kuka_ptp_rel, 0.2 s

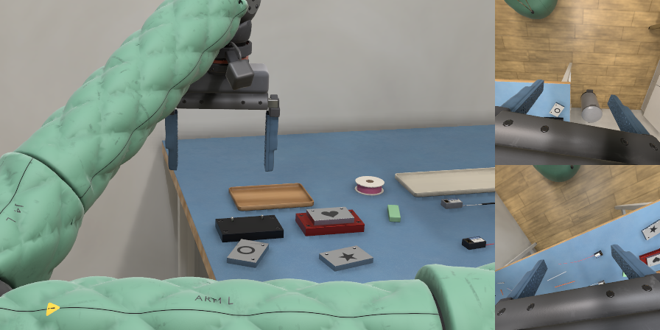R joints 104 25 -83 109 -74 98 -94, 639 58 257, 0 0 -100, 0 100 0, 110. L joints -48 86 78 124 105 -116 34, 472 571 267, 0 0 -100, 0 100 0, 110. Torso joints 532. Camera -511 579 629, 94 -4 -35, -3 -100 3

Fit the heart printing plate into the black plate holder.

R: PTP_REL {A1 -0.02, A2 0.02, A3 -0.01, A4 0.06, A5 0.04, A6 0.04, A7 0.04}
L: PTP_REL {A1 0.03, A2 -0.03, A3 -0.01, A4 -0.08, A5 0.03, A6 -0.06, A7 -0.07}
L: GRIP(95.0)
